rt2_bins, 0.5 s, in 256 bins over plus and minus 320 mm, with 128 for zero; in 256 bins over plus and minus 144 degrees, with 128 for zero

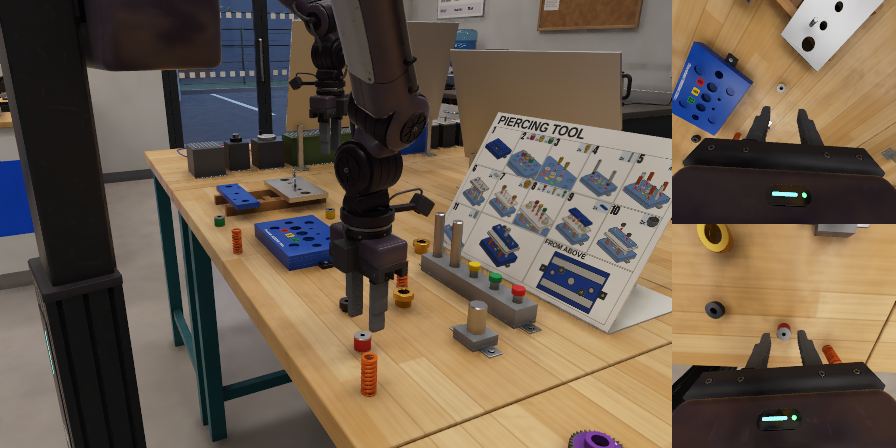R 182 -398 53, 0 0 -100, -4 -100 0, 38. L 480 105 172, 0 0 -100, 90 43 0, 39. Base. Camera -219 -888 403, 55 77 -33, 81 -58 -1

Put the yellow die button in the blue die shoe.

0 128 128 128 128 128 128 166 126 126 92 128 128 118 165 128 128 128
